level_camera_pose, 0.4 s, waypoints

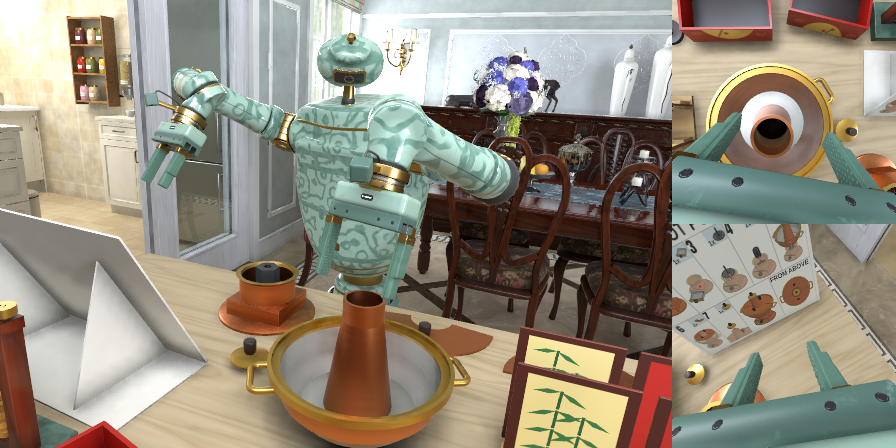R -355 191 925, -37 82 -44, -76 0 65, 55. L 37 241 576, -23 94 -27, -78 -1 62, 100. Base. Camera 1234, 1 28 96, 100 -5 0
R411548481463582456424500565055 L509560394477594473422499562100 B500500500

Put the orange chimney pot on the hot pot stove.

L510561394477594474423499564097
